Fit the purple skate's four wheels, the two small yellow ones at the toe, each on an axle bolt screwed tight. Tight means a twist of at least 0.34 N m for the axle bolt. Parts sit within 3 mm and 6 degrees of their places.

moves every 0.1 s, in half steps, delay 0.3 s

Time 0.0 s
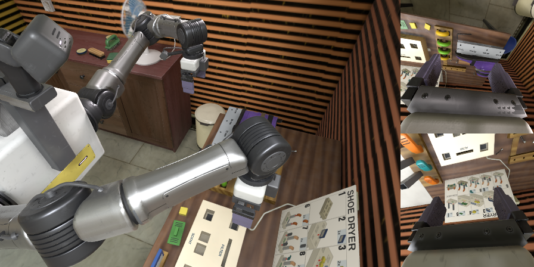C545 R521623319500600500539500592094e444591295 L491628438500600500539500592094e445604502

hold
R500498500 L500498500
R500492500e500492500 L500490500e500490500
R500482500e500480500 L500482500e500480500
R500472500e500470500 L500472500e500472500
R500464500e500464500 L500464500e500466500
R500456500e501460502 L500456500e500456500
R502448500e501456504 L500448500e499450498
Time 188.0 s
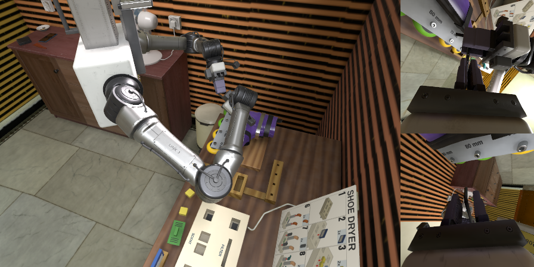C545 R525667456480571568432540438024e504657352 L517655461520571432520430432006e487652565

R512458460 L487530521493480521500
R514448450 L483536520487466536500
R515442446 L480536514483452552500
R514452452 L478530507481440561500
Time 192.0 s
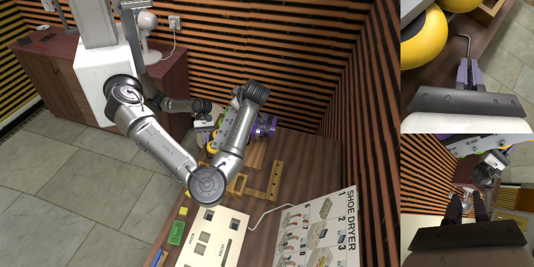C545 R530652441480571568432540438024e500647343 L500716443507558419400500492006e434715525

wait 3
L496502499
hold
hold
L496500501
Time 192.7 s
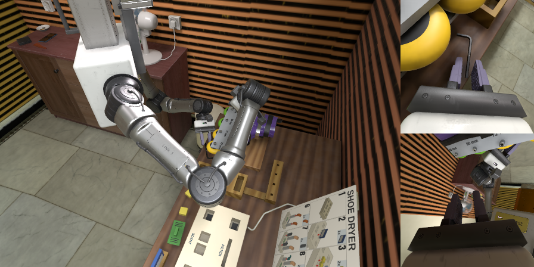C545 R530651441480571568432540438024e500647343 L501716443507558419400500492024e434715525

L495498505
L496490509
L499478514
L500458516
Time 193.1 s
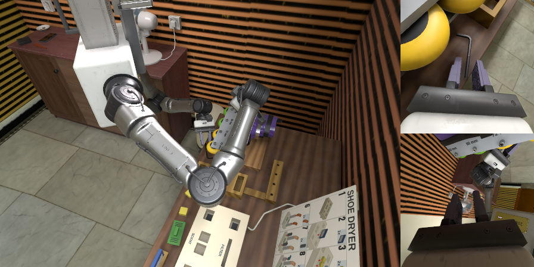C545 R530651441480571568432540438024e500647343 L500716443507558419400500492025e434715525

L496436516
L491416512
L488400507
L488400505e547484493
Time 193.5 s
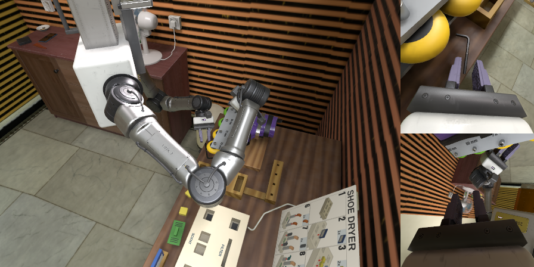C545 R530652441480571568432540438024e500647343 L500711445507558419400500492025e435715527

L491410504
L493432502
L494454501
L496476499
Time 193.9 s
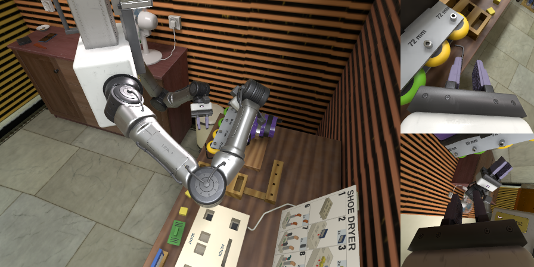C545 R530652441480571568432540438024e500647343 L497692448507558419400500492025e442713526

L500490500
hold
hold
hold
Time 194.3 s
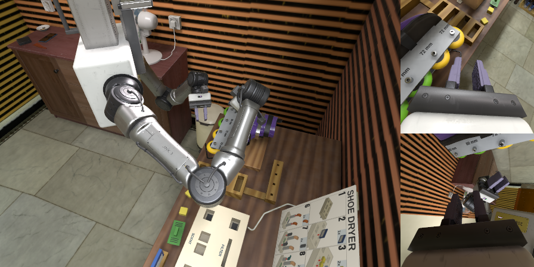C545 R530652441480571568432540438024e500648343 L496681448507558419400500492025e448710524

hold
hold
hold
hold
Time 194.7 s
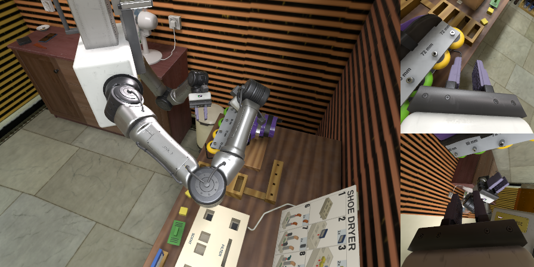C545 R530652441480571568432540438024e500648343 L496681448507558419400500492025e448710524

hold
hold
hold
hold
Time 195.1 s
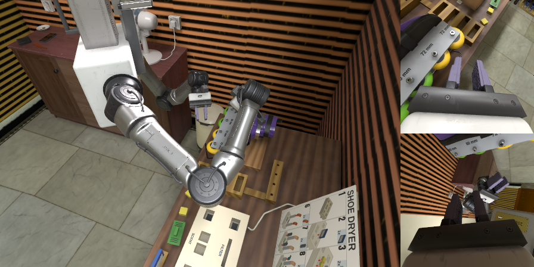C545 R530652441480571568432540438024e500648343 L496681448507558419400500492025e448710524

done
